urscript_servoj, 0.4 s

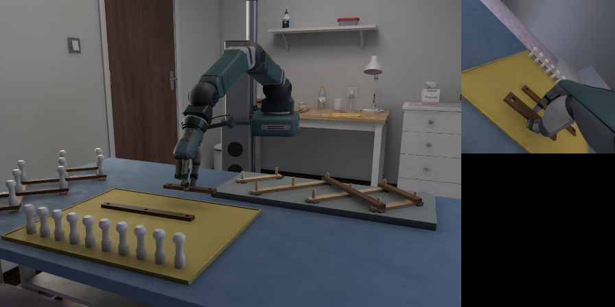R joints 106 63 51 29 0, -144 -746 840, 0 0 -100, -28 -96 0, 7, tips 15 30 124, 16 61 125, 6 44 67. Torso joints 549. Base. Camera 76 -1654 1127, -12 97 -22, 99 13 -1
servoj([1.8566, 1.0918, 0.8911, 0.5079, -0.0041])
rq_move(235)
set_thumb([0.015, 0.030, 0.124])
set_index([0.016, 0.061, 0.125])
set_middle([0.006, 0.044, 0.067])
set_torso([0.549])
set_base([0.000, 0.000, 0.0000])

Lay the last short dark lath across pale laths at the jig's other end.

servoj([1.8519, 0.9415, 1.0097, 0.5397, -0.0004])
rq_move(255)
set_thumb([0.016, 0.035, 0.123])
set_index([0.016, 0.057, 0.124])
